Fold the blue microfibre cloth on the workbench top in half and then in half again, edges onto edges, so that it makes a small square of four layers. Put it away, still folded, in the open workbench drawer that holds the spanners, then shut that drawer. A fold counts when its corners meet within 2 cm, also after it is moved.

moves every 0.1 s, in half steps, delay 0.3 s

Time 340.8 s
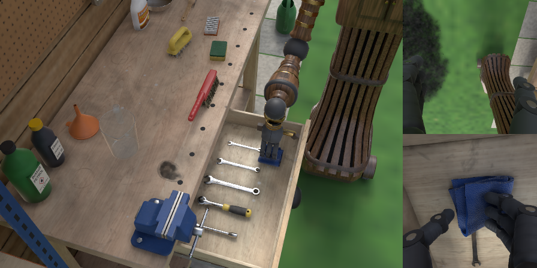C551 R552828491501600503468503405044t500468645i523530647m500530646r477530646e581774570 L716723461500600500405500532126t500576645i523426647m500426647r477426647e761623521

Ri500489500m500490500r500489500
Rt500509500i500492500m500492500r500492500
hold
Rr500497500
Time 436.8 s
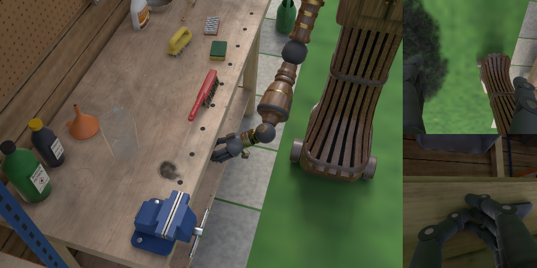C551 R491825487409542497503500400000t500492645i523502646m500506647r477499643e578770561 L717723460500600500405500532126t500576645i523426647m500426647r477426647e761623521

R524500505t500480506i500522506m500519505r500524509
R549498499t500448506i500544507m500550505r500549509
R570494494t500438500i500556502m500555502r500567500
R579486490i500553495m500542497
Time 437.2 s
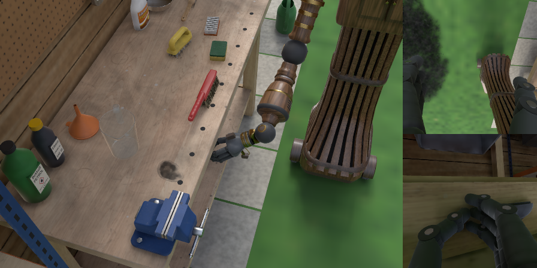C551 R492825487409542497503500400000t500492645i523502646m500506647r477500644e578770561 L716723460500600500405500532126t500576645i523426647m500426647r477426647e761623521

R578480485t500469493m500529493r500533493
R569478487t500484495i500519495
R558480488r500505498
R546484489t500496498
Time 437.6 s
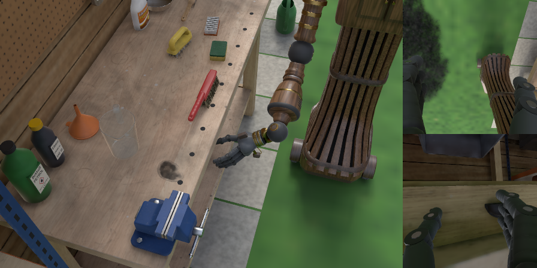C551 R503825487410543497503500400088t500447652i523547653m500552653r477553653e587773564 L716723461500600500405500532126t500576645i523426647m500426647r477426647e761623521

R536488491m500502499
R521492495
hold
hold
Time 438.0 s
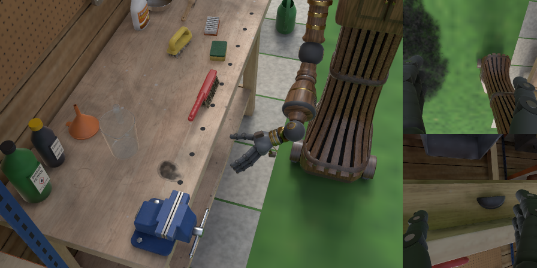C551 R518820483410543498503500400126t500426646i523573647m500573647r477574647e596774564 L716723461500600500405500532126t500576645i523426647m500426647r477426647e761623521

hold
hold
hold
hold
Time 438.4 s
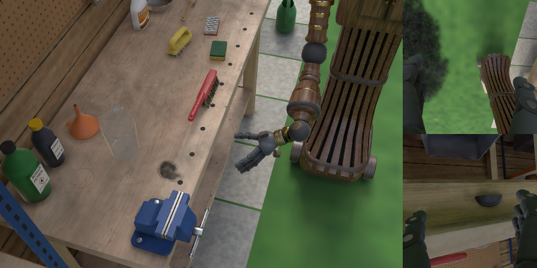C551 R521819482410543498503500400126t500425645i523574647m500574647r477574647e598774564 L716723461500600500405500532126t500576645i523426647m500426647r477426647e761623521

hold
hold
hold
hold
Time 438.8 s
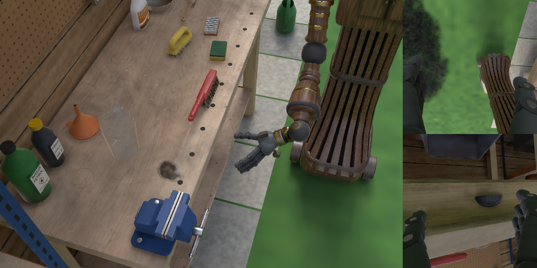C551 R521819482410543498503500400126t500424645i523574647m500574647r477574647e598774563 L716723461500600500405500532126t500576645i523426647m500426647r477426647e761623521

hold
hold
hold
hold
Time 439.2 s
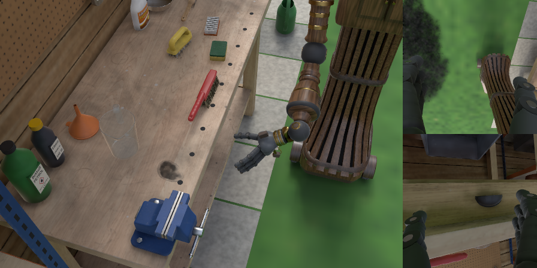C551 R521819482410543498503500400126t500424645i523574647m500574647r477574647e598774563 L716723461500600500405500532126t500576645i523426647m500426647r477426647e761623521

hold
hold
hold
hold
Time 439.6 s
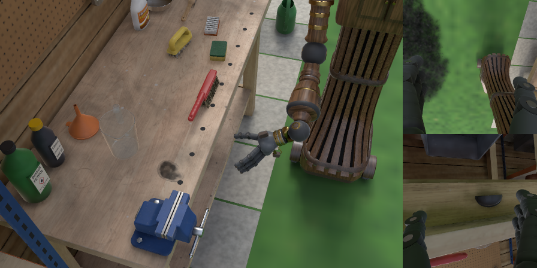C551 R521819482410543498503500400126t500424645i523574647m500574647r477574647e598774563 L716723461500600500405500532126t500576645i523426647m500426647r477426647e761623521

done
